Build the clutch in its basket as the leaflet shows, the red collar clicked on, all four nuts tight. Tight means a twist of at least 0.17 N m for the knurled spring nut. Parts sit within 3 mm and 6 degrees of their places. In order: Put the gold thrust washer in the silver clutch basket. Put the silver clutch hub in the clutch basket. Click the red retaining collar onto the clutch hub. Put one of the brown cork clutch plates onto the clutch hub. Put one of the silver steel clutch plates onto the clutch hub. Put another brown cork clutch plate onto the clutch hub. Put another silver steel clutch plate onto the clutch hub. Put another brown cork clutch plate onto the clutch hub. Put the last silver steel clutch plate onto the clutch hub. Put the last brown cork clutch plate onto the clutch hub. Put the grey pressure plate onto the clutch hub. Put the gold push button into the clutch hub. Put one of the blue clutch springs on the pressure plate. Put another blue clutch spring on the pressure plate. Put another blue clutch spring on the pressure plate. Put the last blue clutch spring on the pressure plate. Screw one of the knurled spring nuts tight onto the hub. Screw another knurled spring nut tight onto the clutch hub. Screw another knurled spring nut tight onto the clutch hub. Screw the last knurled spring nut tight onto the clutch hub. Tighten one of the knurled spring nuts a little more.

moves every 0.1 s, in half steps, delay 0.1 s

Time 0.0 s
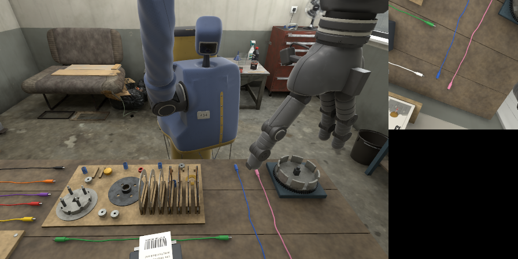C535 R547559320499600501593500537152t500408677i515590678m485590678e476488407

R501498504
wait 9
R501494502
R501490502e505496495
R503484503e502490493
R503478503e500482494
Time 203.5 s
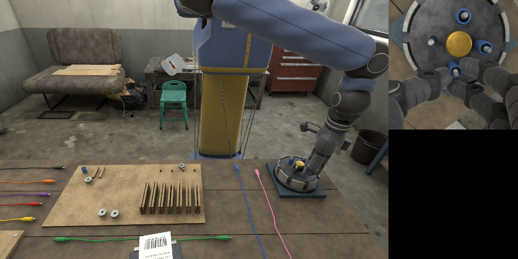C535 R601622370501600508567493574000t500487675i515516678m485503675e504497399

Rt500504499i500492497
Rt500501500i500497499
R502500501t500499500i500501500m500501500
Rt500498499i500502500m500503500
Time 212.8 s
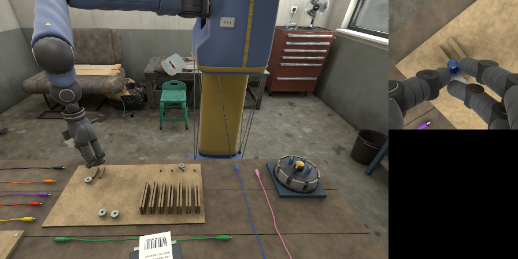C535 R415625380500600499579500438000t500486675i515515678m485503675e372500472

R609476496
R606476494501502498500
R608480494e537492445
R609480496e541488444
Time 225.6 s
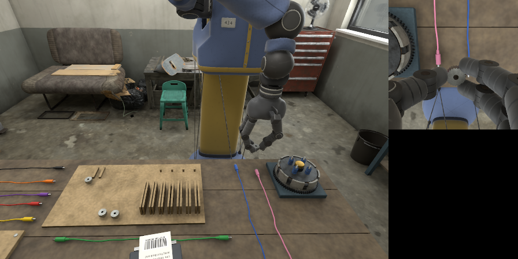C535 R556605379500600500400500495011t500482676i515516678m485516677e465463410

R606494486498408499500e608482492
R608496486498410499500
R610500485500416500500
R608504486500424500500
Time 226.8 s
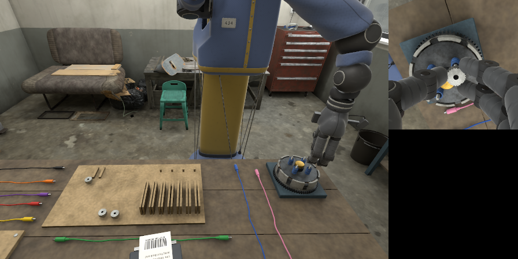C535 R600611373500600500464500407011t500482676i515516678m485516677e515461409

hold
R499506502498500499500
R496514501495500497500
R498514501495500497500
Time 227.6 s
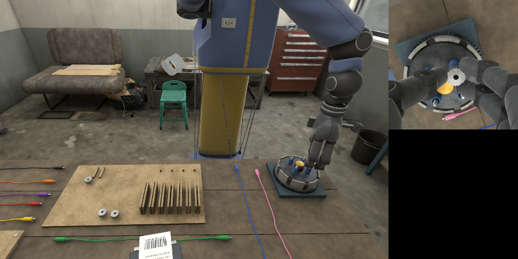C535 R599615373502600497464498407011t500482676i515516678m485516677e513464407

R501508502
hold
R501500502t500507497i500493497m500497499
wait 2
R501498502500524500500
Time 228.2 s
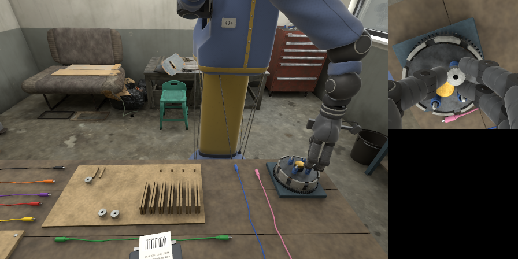C535 R599617373502600497464498407011t500482676i515516678m485516677e514465407

R502498501500552500500
R502498501500576500500
R502498501500594500500e488540487
R502498501500600500500
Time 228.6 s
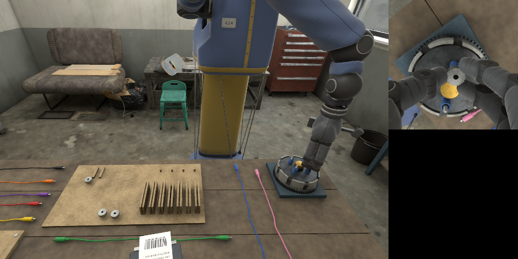C535 R600617373501600497433498426011t500482676i515516678m485516677e511469405

R501498502500602500500
R501500502500602500500
R500500500500600500500
R500498500500600500500
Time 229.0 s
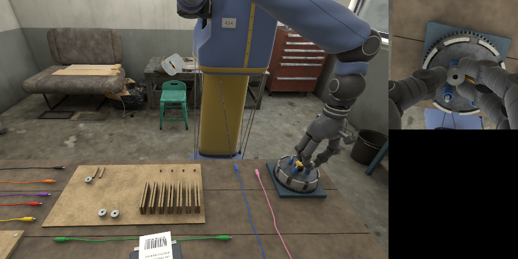C535 R600617372498600497400498494011t500482676i515515678m485515677e508479402

R499500502500600500500e495542491
R499500502500600500500
R500498500500600500500i500496498m500499500
R498500501500600500500
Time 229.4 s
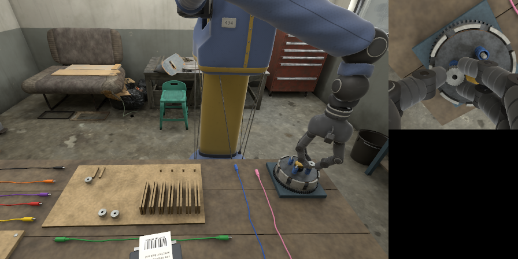C535 R600617372497600499424498565011t500481676i515515677m485515677e506488400

R499500502500600500500
R499500502500600500500
R497500503500602500500e493542496
R497498503500600500500
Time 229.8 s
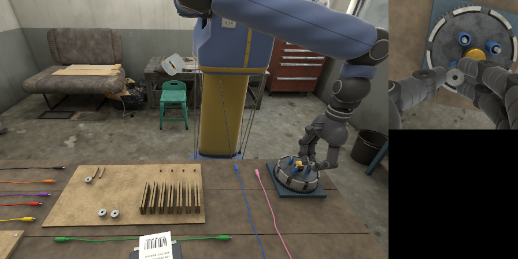C535 R600617371497600501491499600011t500482676i515515677m485515677e502498399

R497500503502600499500
R497500503502598499500
R497500503500596500500
R499498504500594500500m500496499
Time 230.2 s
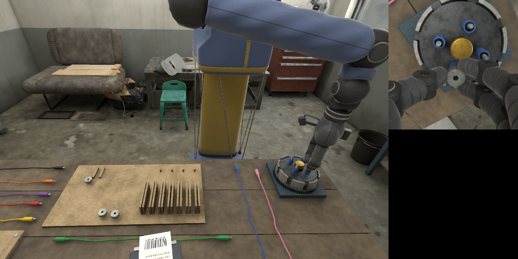C535 R599617371499600503563498578011t500483676i515515677m485516678e499506398

R499500504500594500500e489528499
R499500504500588500500
R499498504500584500500
R501500504500584500500
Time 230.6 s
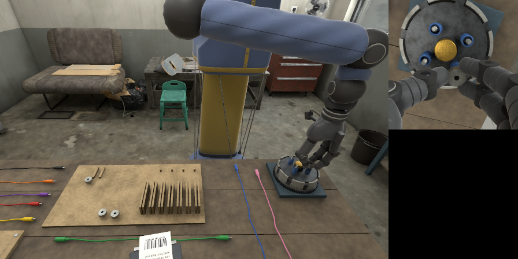C535 R599617372502600503598498518011t500483676i515516677m485517678e495512398

R501500504500588500500
R501498504500590500500e494488502
R501498502500592500500
R501498502500592500500
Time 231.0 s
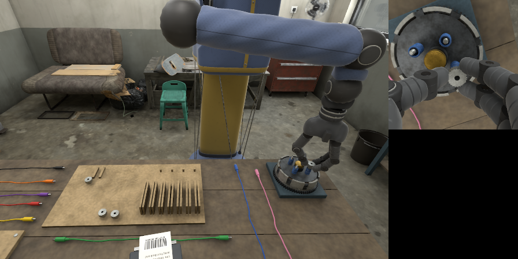C535 R599617372503600501588498453011t500484676i515517678m485517678e493515398

R501500502499582498500e498498499
R501498502499568498500
R501498502500544500500e506454498
hold
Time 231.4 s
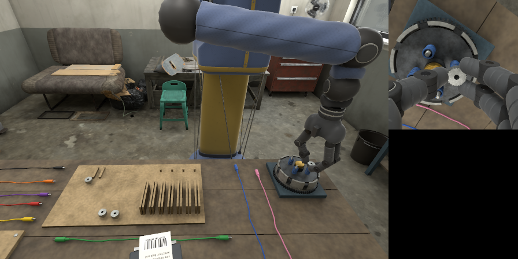C535 R599617373504600499544497410011t500483676i515517678m485517678e492515398

hold
hold
R500496500501494504500t500505498e516482500
R501494502502486508500t500502499i500497499m500498499e535464501
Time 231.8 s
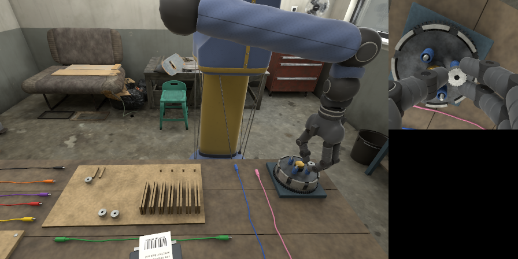C535 R599617373504600499537498407011t500484676i515517677m485517678e493509398

R502496501500472506500t500499500i500501500m500501500
R500496500499454502500t500498500i500502500m500502500
R498496501500430500500t500497500i500503500m500503500
R499496498500412500500m500503500
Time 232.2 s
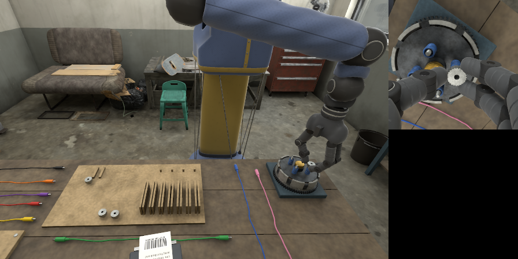C535 R599617373500600500555500417014t500482676i515519678m485518678e497503398

R502496499499404502500e513466503
R504498501499404502500
R504498499500404500500e516464504
R501496498500404500500t500499500m500501500
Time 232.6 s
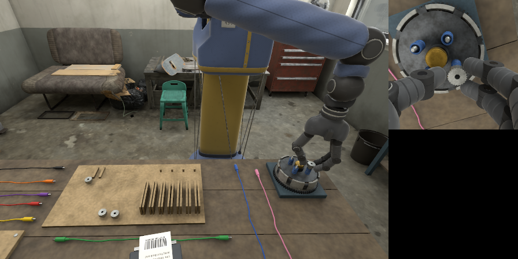C535 R599617372500600500596500472019t500480676i515521678m485520678e499496399

R502496499500404500500t500498500
R504498501500402500500e518466506
R506498498498400501500i500501500
R506496500498400501500
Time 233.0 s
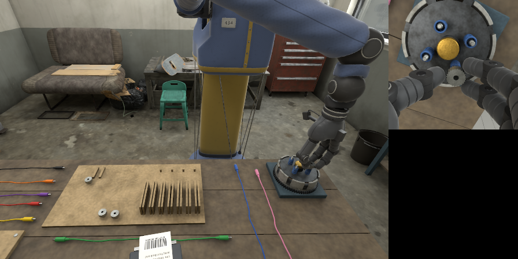C535 R599617371500600500589500546020t500478676i515521678m485521678e502487400

R504496501501402502500t500499501e527464509
R502496501501400502500
R505496503498400501500e530458513
R505498503498400501500
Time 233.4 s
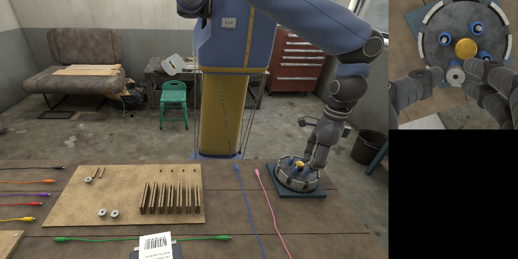C535 R599617371500600500532500595022t500477677i515522678m485521678e508478402

R505498505500398500500
R505498505500396500500e533460516
R503498503498398501500
R503496505498396501500
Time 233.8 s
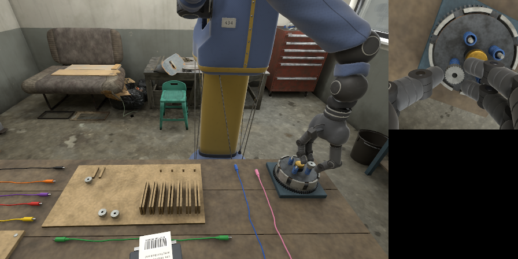C535 R600617371500600500455500590022t500477677i515522678m485521678e514468406

R503496505500394500500e541462520
R503498505501394502500
R501498504498396501500
R502498506500396500500
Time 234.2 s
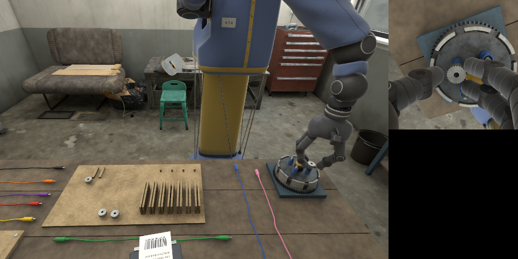C535 R600617372500600500404500529022t500477677i515522678m485521678e523458411

R499496504500394500500e547468527
R499498504498394501500i500499500
R499496504498398501500
R499496502500402500500
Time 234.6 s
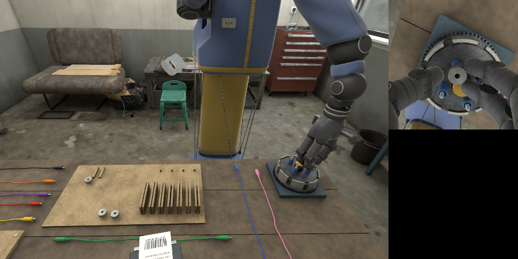C535 R600617373500600500413500451023t500477677i515522678m485521678e533450418

R499498502500408500500e526492512
R499498502498420501500e496508493
R496498501499434502500e472522479
R498498501501462502500
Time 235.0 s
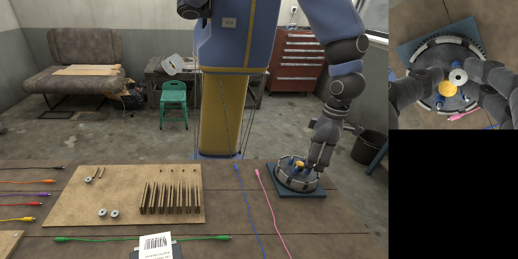C535 R599617373500600499465499406022t500477677i515522678m485521678e538447421

R501498502500488500500
hold
R501496504500500500500
hold
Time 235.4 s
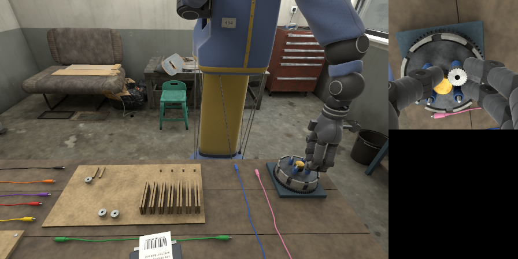C535 R599617373500600500482500402022t500477677i515522678m485521678e535448419

Rt500504500i500497500m500497500
R500500500500504500500t500506500i500495500m500495500e487514489
R500500500500510500500t500506500i500495500m500495500e479522483
R500498500500518500500t500506500i500499500m500495500e479520485
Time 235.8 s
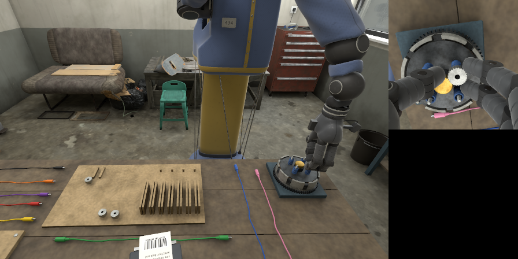C535 R599617373500600500481500402017t500480677i515520678m485520678e534449418

R501498502500528500500t500501500i500499500m500499500
R501498502500548500500t500504498i500497499m500498499
R502498501500568500500t500506497i500494498m500496498
R502498501500586500500t500508496m500494497
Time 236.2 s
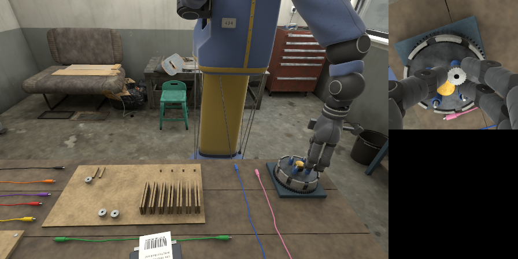C535 R599617373500600500458500409013t500482677i515518678m485517678e529452415

R502498501500598500500i500494498m500495498
R502498501500602500500t500508497i500494498m500495498
R502496499499602498500e467544476
R502498499499604498500i500494498
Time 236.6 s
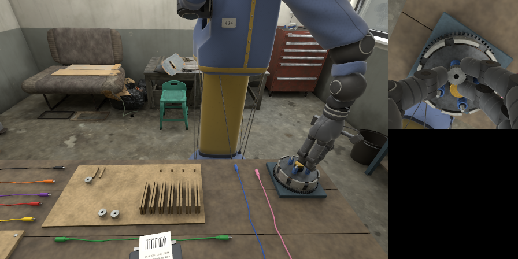C535 R600617372500600500409500459011t500483676i515517678m485516677e521460410

R502498499502604499500m500496499
R500498500502604499500
R500498500500604500500e473548482
R500498500500602500500
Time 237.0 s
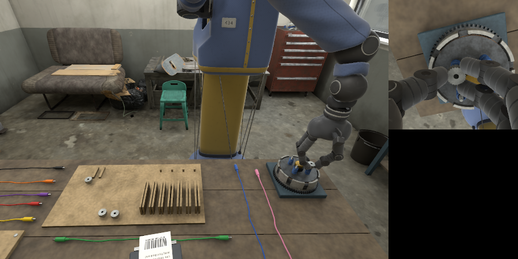C535 R600617372500600500407500538011t500483677i515517678m485516677e512470405

R500498500500602500500
R498498501500602500500e480548487
R498498501500602500500
R499498502500600500500
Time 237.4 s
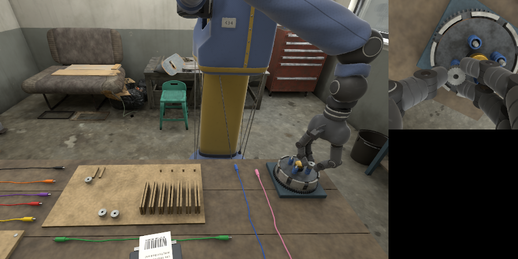C535 R600617371500600500462500592011t500483677i515517678m485516678e506480402

R499498502500600500500e485542492
R499498502500598500500
R499498502500598500500
R499498502500600500500
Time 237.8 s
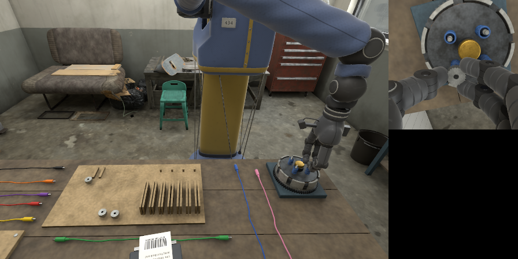C535 R599617371500600500536500593011t500483677i515517678m485516678e502489400

R499498504500600500500e488540495
R499498504500598500500
R499498504500598500500
R499498504500596500500e489536497
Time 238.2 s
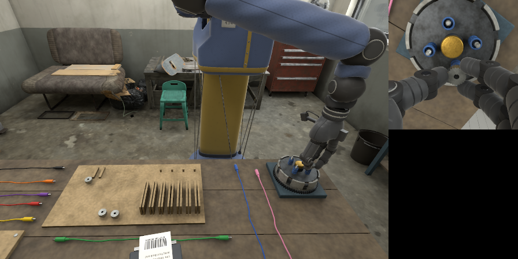C535 R599617371500600500591500542011t500483676i515517678m485516678e499498399

R500498506500594500500
R502498506500594500500
R501500504500594500500e498532499
R501498504500594500500
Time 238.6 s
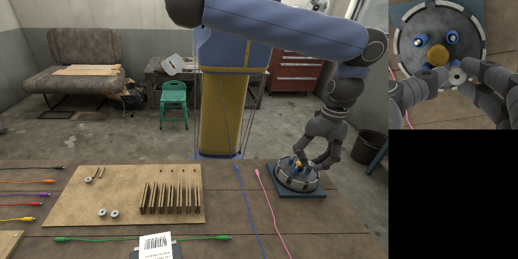C535 R599617372500600500596500471011t500484676i515518678m485516678e497506398

R503498505500592500500
R503498503500584500500e504498499
R503498503500570500500e511452501
R503498503500544500500e511456501
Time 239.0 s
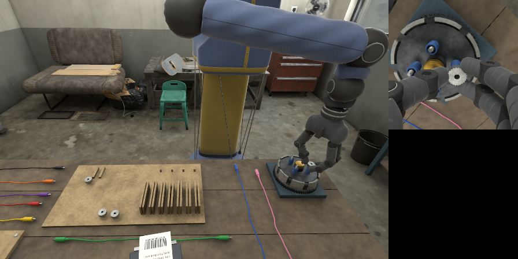C535 R599617372500600500555500416011t500484676i515518678m485516678e496509398

R502498501500516500500
hold
R501498502500500500500
hold
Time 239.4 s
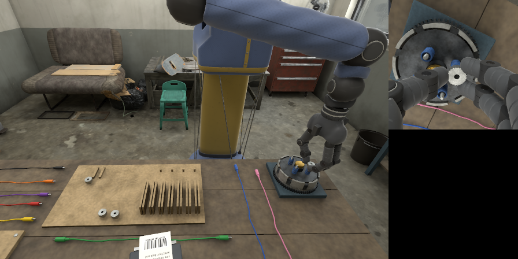C535 R599617373500600500537500407011t500484676i515518678m485516678e498503398

Rt500507497
R501498502500496500500t500503499i500497499m500498499e506496500
R501498502500490500500t500499500i500501500m500501500e504482501
R501498502498476501500t500498500i500502500m500502500e509478502
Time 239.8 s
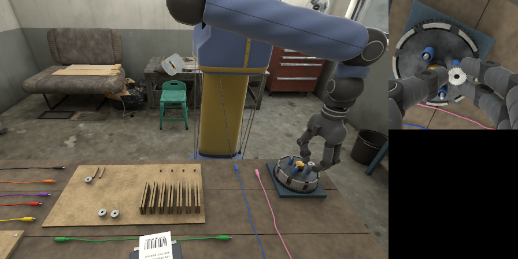C535 R599617373500600500538500408011t500483676i515518678m485516678e498503398

R501496502498460501500t500497500i500503500m500503500
R500496500500438500500t500497500i500504500m500504500
R502498499501420502500t500497500e513472503
R502498499501408502500
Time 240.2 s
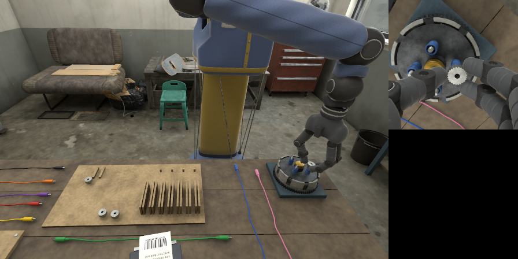C535 R599617372500600500564500423018t500480677i515522678m485519678e498498399

R504496499500404500500t500498500i500500499
R501496498500404500500i500498500e516464506
R502496499498402501500i500499500
R504496501498400501500
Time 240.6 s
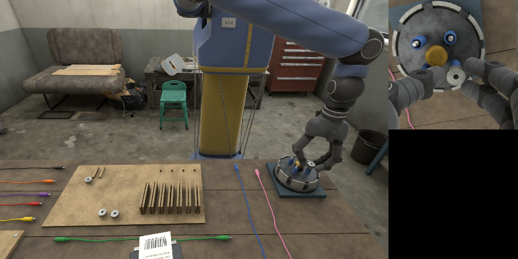C535 R598617372500600500599500485022t500478677i515522678m485521678e501489400

R504498499501400502500e525462508
R504498499501400502500
R504498501500398500500e528460511
R505498503500400500500
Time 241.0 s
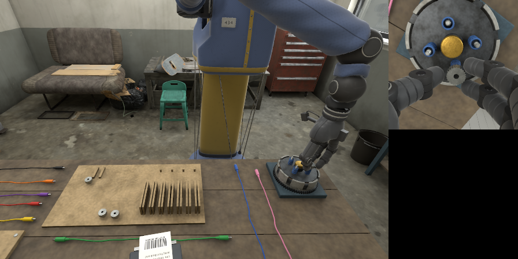C535 R599617371500600500581500558022t500477677i515522678m485521678e506480402

R504496501498400501500
R505496503498400501500e533462514
R505496503500398500500
R505498503500396500500e538462517
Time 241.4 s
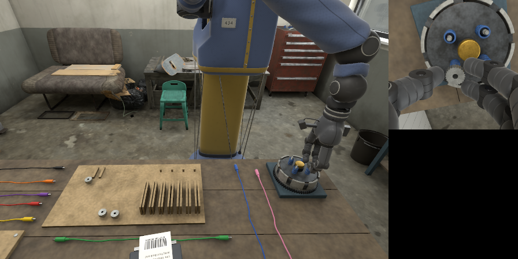C535 R599617371500600500517500599022t500477677i515522678m485521678e513470405

R503498503498394501500
R503496503498396501500
R503498505501396502500e545464523
R502498506499396502500
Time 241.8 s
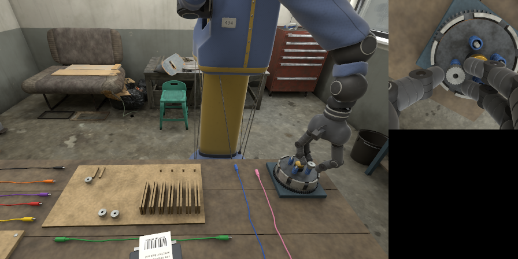C535 R600617371500600500440500580022t500477677i515522678m485521678e521461410

R503496505498394501500
R501498504500394500500e544470525
R499498504500396500500
R502496506500396500500
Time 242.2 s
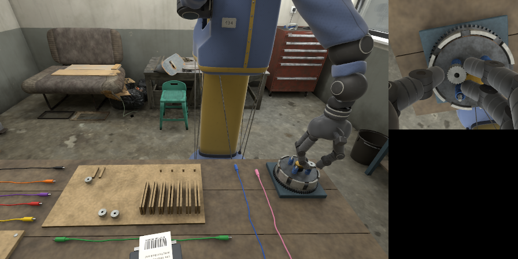C535 R600617372500600500401500512022t500477677i515522678m485521678e531452416

R499496504500402500500
R499498504500406500500e523494510
R499498502498408501500e506502500
R496498501498410501500e497506495
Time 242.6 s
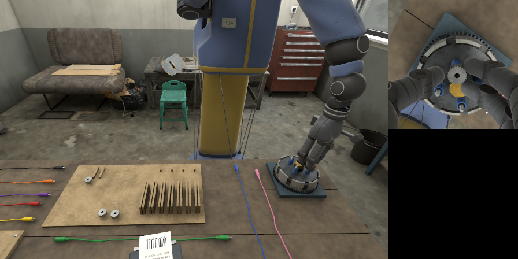C535 R600617373500600500420500440022t500477677i515522678m485521678e539446421

R496498501500416500500e487512489
R497498503501426502500e472520481
R499498502501448502500e474522480
R501496502500478500500
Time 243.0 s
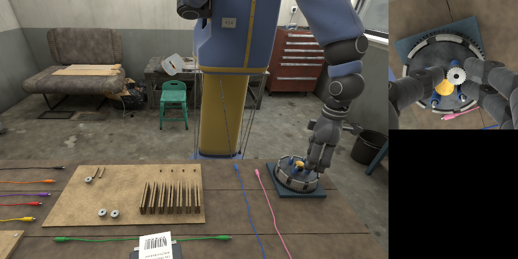C535 R599617373500600500472500404022t500477677i515522678m485521678e536448420

hold
R503498503
hold
R501498502500504500500t500505500i500495500m500496500
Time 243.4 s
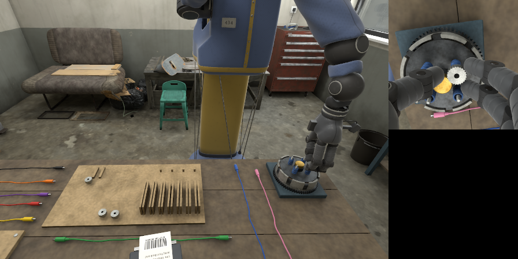C535 R599617373500600500482500402022t500477677i515522678m485521678e534448419

R501498502500508500500e486516487
R501498502500514500500t500505500i500495500m500496500e481520484
R501500502500522500500t500505500i500500499m500495500
R502498501500538500500t500501500i500501500
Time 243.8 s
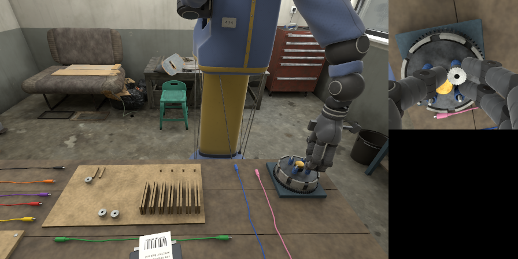C535 R599617373500600500476500403014t500482677i515519678m485518678e532450417

R502498501500560500500t500502499i500499500m500499500
R502498501500580500500t500504498i500495499m500498499
R502498501500594500500t500508497i500493498m500496498
R502500501500600500500t500509497i500493498m500494498
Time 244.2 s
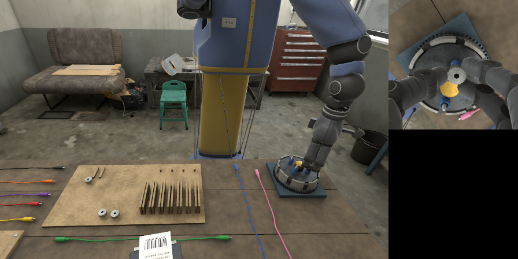C535 R599617373500600500437500423013t500482677i515519678m485517678e526455413

R502498499500604500500t500508497m500495498
R502498499500604500500t500508497
R502498499500602500500i500493498e472548479
R502498499500604500500
